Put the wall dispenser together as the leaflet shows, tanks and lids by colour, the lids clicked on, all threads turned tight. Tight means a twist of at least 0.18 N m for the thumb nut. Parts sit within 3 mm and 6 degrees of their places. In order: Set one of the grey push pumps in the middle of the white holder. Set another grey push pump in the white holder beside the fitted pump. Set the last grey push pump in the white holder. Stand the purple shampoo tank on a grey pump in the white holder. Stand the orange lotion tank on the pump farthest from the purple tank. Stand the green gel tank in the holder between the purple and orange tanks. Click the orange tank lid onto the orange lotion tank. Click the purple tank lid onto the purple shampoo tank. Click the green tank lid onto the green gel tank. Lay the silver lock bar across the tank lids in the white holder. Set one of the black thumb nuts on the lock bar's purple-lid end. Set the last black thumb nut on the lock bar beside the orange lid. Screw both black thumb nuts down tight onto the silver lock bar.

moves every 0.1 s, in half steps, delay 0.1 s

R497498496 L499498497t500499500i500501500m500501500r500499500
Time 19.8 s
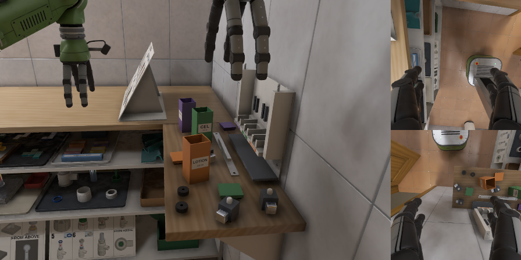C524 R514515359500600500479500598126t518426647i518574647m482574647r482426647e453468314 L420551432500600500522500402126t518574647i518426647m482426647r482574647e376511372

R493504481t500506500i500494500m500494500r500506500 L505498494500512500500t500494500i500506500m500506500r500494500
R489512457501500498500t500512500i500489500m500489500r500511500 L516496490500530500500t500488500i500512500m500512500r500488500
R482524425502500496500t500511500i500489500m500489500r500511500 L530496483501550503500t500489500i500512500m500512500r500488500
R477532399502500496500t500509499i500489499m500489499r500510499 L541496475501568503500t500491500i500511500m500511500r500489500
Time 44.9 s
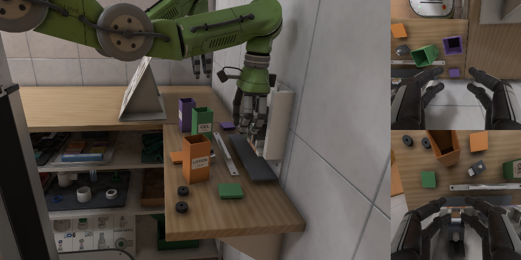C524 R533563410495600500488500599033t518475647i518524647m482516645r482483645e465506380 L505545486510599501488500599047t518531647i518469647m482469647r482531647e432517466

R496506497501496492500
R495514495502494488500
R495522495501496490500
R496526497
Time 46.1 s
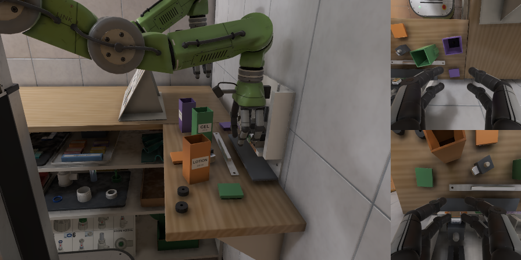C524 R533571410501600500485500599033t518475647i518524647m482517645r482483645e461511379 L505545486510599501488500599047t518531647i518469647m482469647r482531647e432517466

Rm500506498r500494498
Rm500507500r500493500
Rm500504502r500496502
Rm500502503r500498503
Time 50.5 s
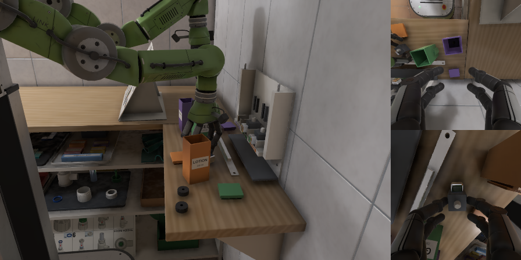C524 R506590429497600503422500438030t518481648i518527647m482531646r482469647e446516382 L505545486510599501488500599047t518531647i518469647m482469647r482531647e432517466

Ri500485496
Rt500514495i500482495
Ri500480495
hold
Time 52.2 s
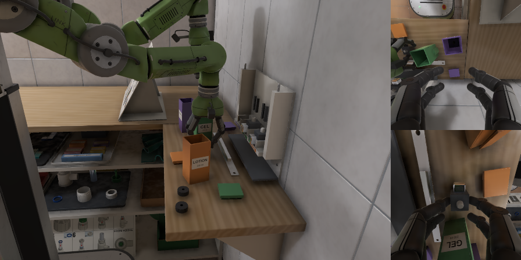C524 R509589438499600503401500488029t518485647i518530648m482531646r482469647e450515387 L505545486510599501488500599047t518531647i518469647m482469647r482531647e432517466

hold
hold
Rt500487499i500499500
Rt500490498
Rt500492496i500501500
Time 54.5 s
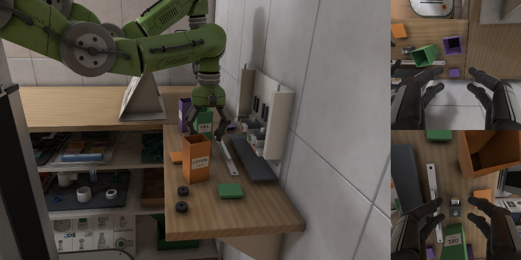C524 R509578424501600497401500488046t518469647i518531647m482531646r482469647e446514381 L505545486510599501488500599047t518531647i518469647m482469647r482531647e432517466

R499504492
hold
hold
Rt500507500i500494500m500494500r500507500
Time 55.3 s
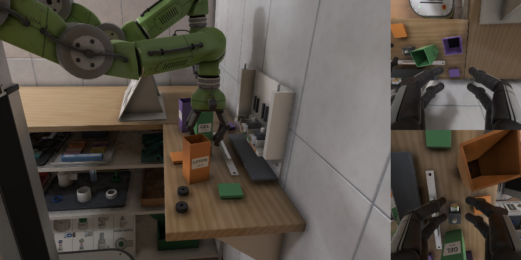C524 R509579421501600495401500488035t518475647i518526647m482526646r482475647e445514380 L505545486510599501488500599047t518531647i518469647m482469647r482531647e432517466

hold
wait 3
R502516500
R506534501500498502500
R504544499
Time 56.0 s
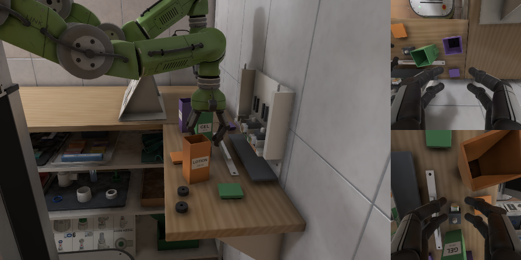C524 R509581422501600495401500488033t518476647i518524647m482525646r482475646e445515380 L505545486510599501488500599047t518531647i518469647m482469647r482531647e432517466

R502544498
R500536498
R498526498
hold
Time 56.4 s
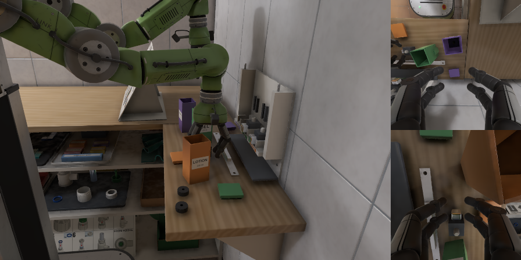C524 R510590422500600495401499487033t518476647i518524647m482525646r482475646e447517381 L505545486510599501488500599047t518531647i518469647m482469647r482531647e432517466

R498502500
hold
hold
Rm500492500r500508500
Rm500487496r500513496
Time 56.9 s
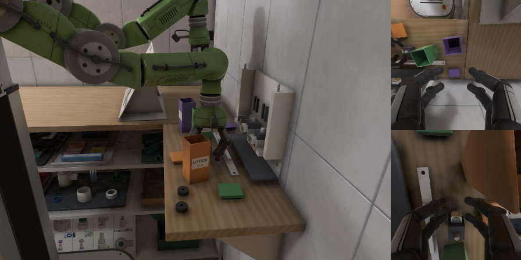C524 R510591422500600495401499487033t518476647i518524647m482525646r482475646e447517381 L505545486510599501488500599047t518531647i518469647m482469647r482531647e432517466

Rm500487496r500513496
Rm500487495r500513495
Rm500487495r500513495
hold
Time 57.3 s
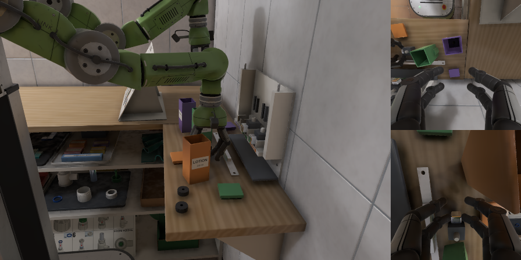C524 R510591422500600495401499487033t518476647i518524647m482517645r482483645e447517381 L505545486510599501488500599047t518531647i518469647m482469647r482531647e432517466

hold
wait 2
R498482498500502500500
R500466500500506500500
R505452507500524500500
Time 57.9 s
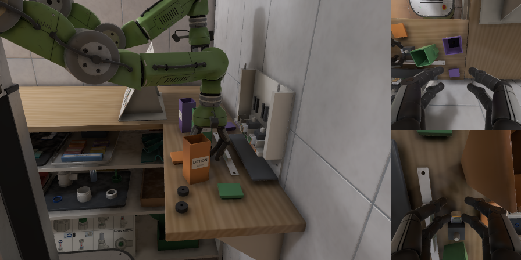C524 R510590422500600495401499488033t518476647i518524647m482517645r482484645e447517381 L505545486510599501488500599047t518531647i518469647m482469647r482531647e432517466

R509446511500546500500
R514440518500562500500
R515440520500572500500
R517438524500578500500
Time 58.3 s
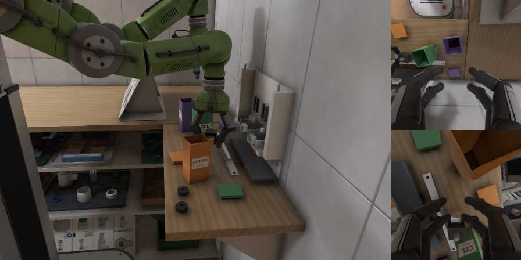C524 R512579424499600495401500517033t518476647i518524647m482517645r482484645e449514383 L505545486510599501488500599047t518531647i518469647m482469647r482531647e432517466

R517438526500578500500
R520442531500576500500
R523448537500574500500
R530462546500572502500e545462538
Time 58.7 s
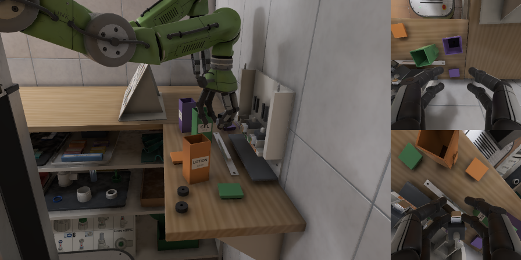C524 R516567430497600496427500568033t518476647i518524647m482517645r482484645e455509388 L505545486510599501488500599047t518531647i518469647m482469647r482531647e432517466

R537474553500570502500e551460543
R539486556500562500500e549462543
R538496551500552498500
R527504538502538498500
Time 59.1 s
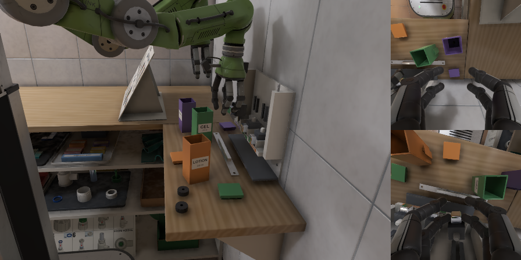C524 R524561441494600498468500595033t518476647i518524647m482517645r482484645e465501396 L505545486510599501488500599047t518531647i518469647m482469647r482531647e432518466

R517508522502522498500
R505508509502510498500
R500502500
hold
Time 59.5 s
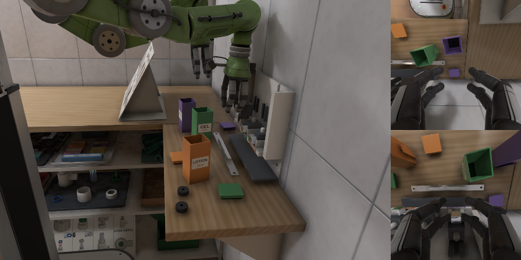C524 R528563448494600499488500599033t518476647i518524647m482517645r482484645e470498401 L505545486510599501488500599047t518531647i518469647m482469647r482531647e432518466

hold
hold
hold
hold
R498506498501500492500
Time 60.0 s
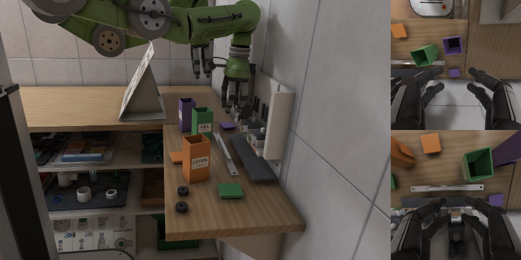C524 R528563448495600499488500599033t518476647i518524647m482517645r482484645e470498401 L505545486510599501488500599047t518531647i518469647m482469647r482531647e432518466

R498514498500500488500
R495522495499500492500
R498524498501500496500
R498526498
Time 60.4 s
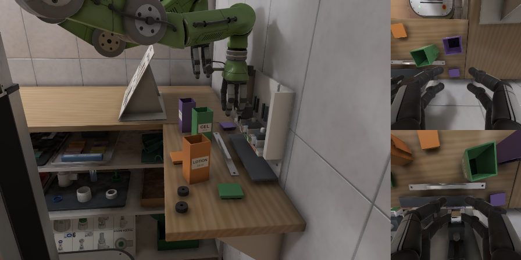C524 R528566447500600499488501599033t518476647i518524647m482517645r482484645e467502400 L505545486510599501488500599047t518531647i518469647m482469647r482531647e432518466

R498522498
R499514496
R498504498
hold
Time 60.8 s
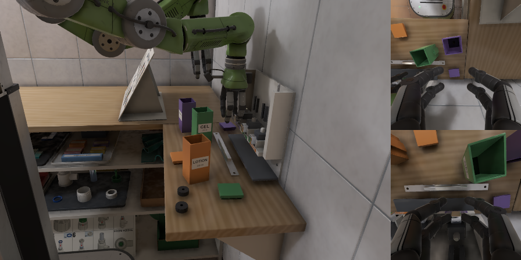C524 R529571447500600499488501599033t518476647i518524647m482517645r482484645e468503400 L505545486510599501488500599047t518531647i518469647m482469647r482531647e432518466

hold
hold
hold
hold
R501500496
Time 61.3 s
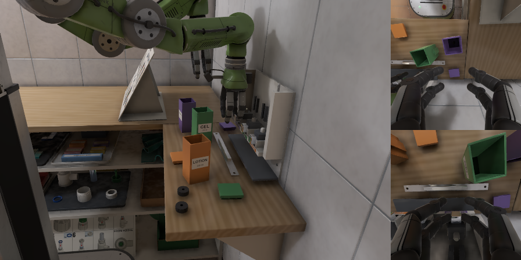C524 R529571447500600499488501599033t518476647i518524647m482517645r482484645e468503400 L505545486510599501488500599047t518531647i518469647m482469647r482531647e432518466

hold
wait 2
Rm500508500r500492500
Rm500506499r500493499
Rm500506498r500494498
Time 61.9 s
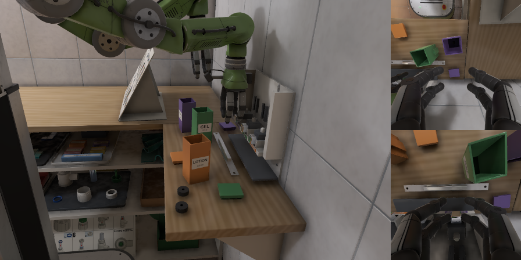C524 R529571447500600499488501599033t518476647i518524647m482518644r482482644e468503400 L505545486510599501488500599047t518531647i518469647m482469647r482531647e432518466

Rm500507499r500493499
Rm500509500r500491500
Rm500512502r500488502
Rr500494503
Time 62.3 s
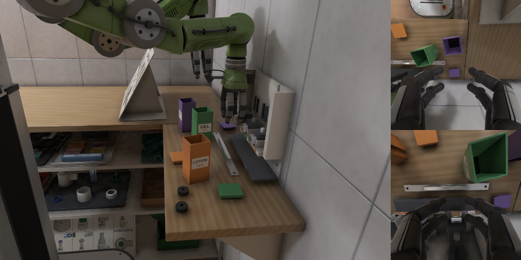C524 R529571447501600499488501599033t518476647i518524647m482526643r482474643e468503400 L505545486510599501488500599047t518531647i518469647m482469647r482531647e432518466

Rm500502502r500501502
Rm500495502r500506502
hold
Rm500494501
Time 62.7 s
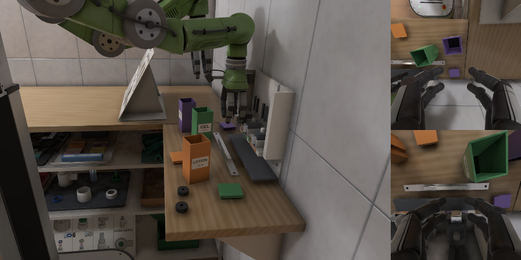C524 R529571447500600499488501599033t518476647i518524647m482528646r482474646e468503400 L505545486510599501488500599047t518531647i518469647m482469647r482531647e432518466

hold
hold
Rm500496500r500502500
R497490496m500495501r500503500 L493510489500496500500
R495474491m500494501r500504500 L485532474502490498500e474518486
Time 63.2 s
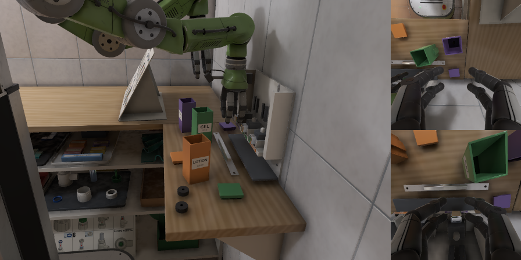C524 R529571447500600499488501599033t518476647i518524647m482526646r482475647e467503400 L505545486510599501488500599047t518531647i518469647m482469647r482532647e432518466

R488460472500498498500m500494500r500503500 L471554458504486497500e453530478
R477452445501498496500m500499499r500499500 L457568446506482497500e435538473
R474462436m500502499 L460556454504484497500e442532480
R485478460m500504500 L477526477
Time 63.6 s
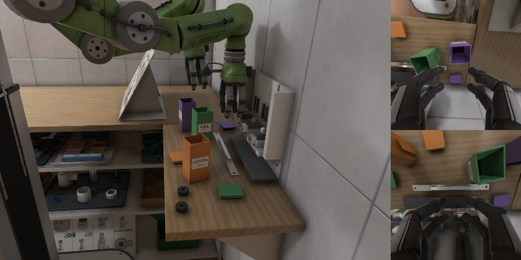C524 R526563440503600500487500599033t518476647i518524647m482520647r482477646e461506393 L498557478511599506477497597047t518531647i518469647m482469647r482532647e420525461

R496494487
hold
R502500500500500500500 L502502502
R492490469m500501500 L493510495500498500500
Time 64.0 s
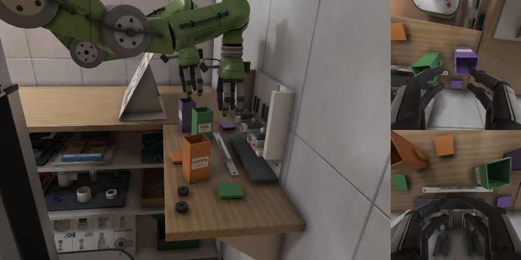C524 R525561437502600500487500599033t518476647i518524647m482524647r482476647e461506392 L497559476512599506475497597047t518531647i518469647m482469647r482532647e419525461

R482476425500500498500 L481522487502496498500
R478470392501500496500 L482520485502496498500
R480472376501500496500 L489508490
R487478373498500498500
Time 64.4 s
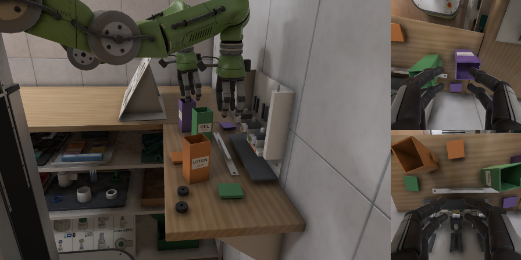C524 R523557424504600501487500599033t518476647i518524647m482524647r482476646e455509384 L495563475512599507473497596047t518531647i518469647m482469647r482532647e415527460

R490482376498500498500
R492484376498500498500
R492484376498502498500
R490482378499502496500
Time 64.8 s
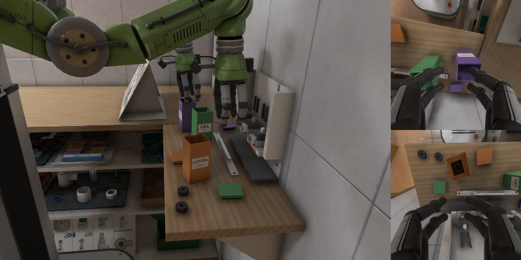C524 R520553395507600501487500599033t518476647i518524647m482524647r482476646e444512369 L495563475512599507473496596047t518531647i518469647m482469647r482532647e415527460

R488482379
R489484398498500498500
R494488423498500498500e488490482 L498500500
R496494455e493492491
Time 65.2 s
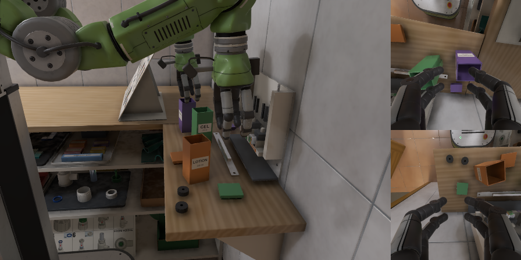C524 R518550374510600502487499599033t518476647i518524647m482524647r482476646e440512364 L495563475513599507473496596047t518531647i518469647m482469647r482532647e415527460

Re499496496
R498500498
hold
hold
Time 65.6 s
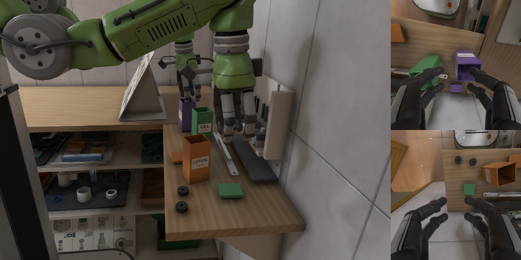C524 R518549368510599501488500599033t518476647i518524647m482524647r482476646e439511362 L495563475512599507473496596047t518531647i518469647m482469647r482532647e415526460

hold
hold
R496498501
hold
hold
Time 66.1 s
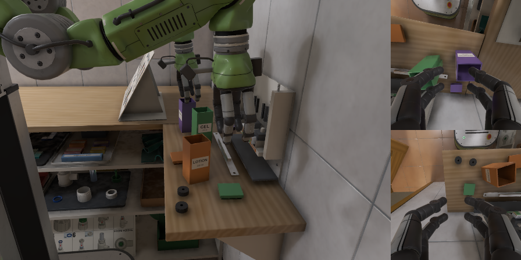C524 R518549368510599501488500599033t518476647i518524647m482524647r482476646e439511362 L495563475512599507473496596047t518531647i518469647m482469647r482532647e415526460

hold
Lt500515500i500508500m500508500r500512500
Lt500522500i500507502m500507502r500514501
Lt500517500i500507501m500507501r500514500
Lt500510500i500508500m500508500r500514499
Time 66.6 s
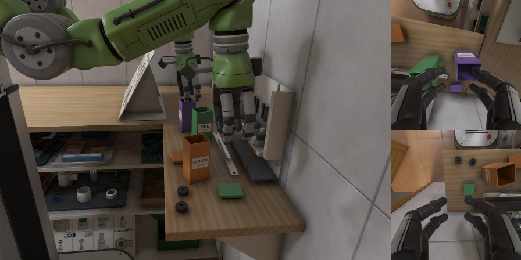C524 R518549368510599501488500599033t518476647i518524647m482524647r482476646e439511362 L495563475512599507473496596057t518547647i518474648m482474648r482542647e415526460

Lt500506501i500510499m500510499r500512499
Lt500505501i500510499m500510499
Lt500505501r500506500
Lt500506500r500505500
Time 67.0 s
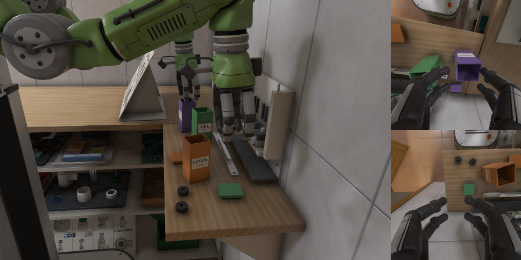C524 R518549368510599501488500599033t518476647i518524647m482524647r482476646e439511362 L495563475512599507473496596056t518555648i518483647m482483647r482554647e415526460

Lt500507500i500502500m500502500r500504501
Lt500507500r500504501
Lt500506500r500504501
Lt500507499r500505500
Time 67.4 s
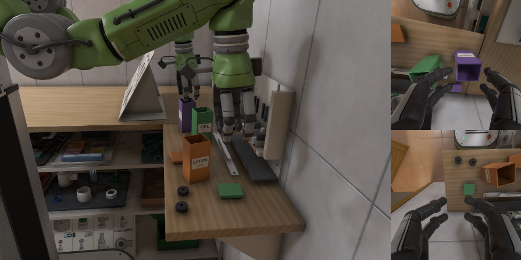C524 R518549368510599501488500599033t518476647i518524647m482524647r482476646e439511362 L495563475512599507473496596060t518563648i518487647m482487647r482559647e415526460

L498502500t500507499r500505500
L498518500t500507499r500506500
L498534498498498500500t500506499r500506500
L498536498r500505499
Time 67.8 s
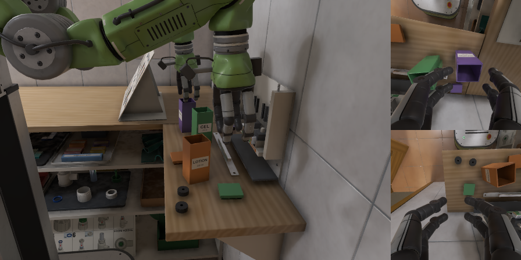C524 R518549368510599501488500599033t518476647i518524647m482524647r482476646e439511362 L495566475512599507472496596070t518573647i518487647m482487647r482567648e414527460

L498528500500500500500
hold
L498502500
hold
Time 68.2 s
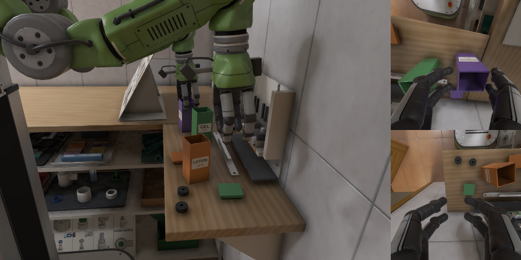C524 R518549368510599501488500599033t518476647i518524647m482524647r482476646e439511362 L495571475512599507472497596072t518575646i518487647m482487647r482570647e414528460

hold
Lt500494500i500513494m500513494r500494501
hold
Lt500493501i500513494m500513494r500494501
Lt500489501i500508495m500508495r500494501
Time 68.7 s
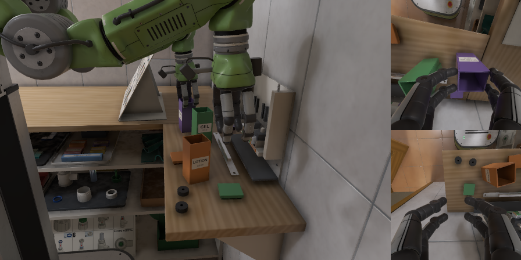C524 R518549368510599501488500599033t518476647i518524647m482524647r482476646e439511362 L495571475512599507472497596057t518570646i518497642m482497642r482567647e414528460

Lt500486501i500510494m500510494r500493501
Li500512493m500512493
Li500512493r500493501
hold
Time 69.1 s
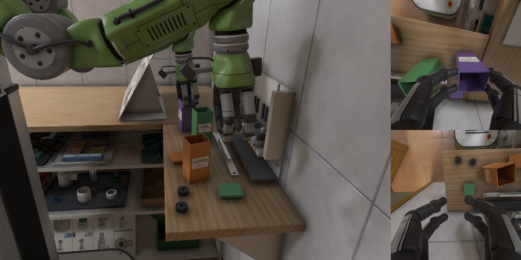C524 R518549368510599501488500599033t518476647i518524647m482524647r482476646e439511362 L495571475512599507472497596053t519566645i518498642m482498642r482566647e414528460

Lm500512493
Li500512493
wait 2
L498482500
L502460498
L515436494
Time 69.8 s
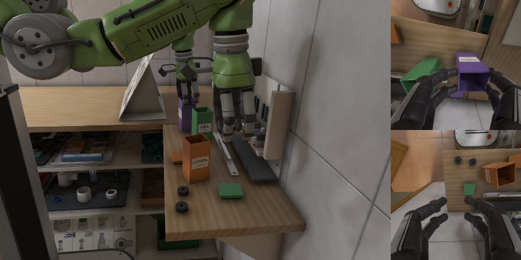C524 R518549368510599501488500599033t518476647i518524647m482524647r482476646e439511362 L495568475512599507472497596053t519567645i518498641m482498641r482566647e414528460

L530416488500502500500
L545402480
L554396471500504500500
L558400455
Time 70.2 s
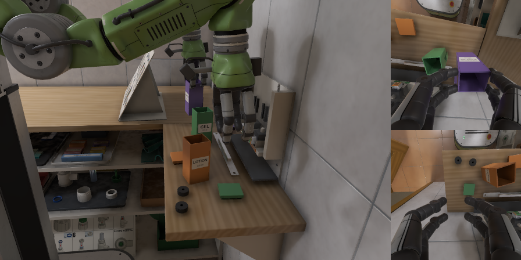C524 R518549368510599501488500599033t518476647i518524647m482524647r482476646e439511362 L503550471513599507473497596053t519567645i518498641m482498641r482566647e423522461

L558408441500504500500
L559426423500504500500
L560442411500504500500
L567456408500506500500
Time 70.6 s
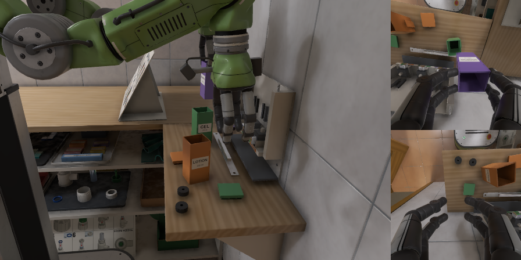C524 R518549368510599501488500599033t518476647i518524647m482524647r482476646e439511362 L515533457512599507476496597053t519567645i518498641m482498641r482566647e437507458

L576466413498510498500
L583476436498512498500
L583482465498512498500
L566490489498510498500
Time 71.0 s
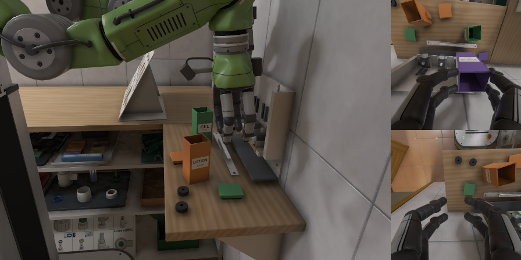C524 R518549368510599501488500599033t518476647i518524647m482524647r482476646e438511362 L532527441512599506483496598053t519567645i518498641m482498641r482566647e454498451

L542498502499508496500
L518502504
Le491464505
L498500502500500498500
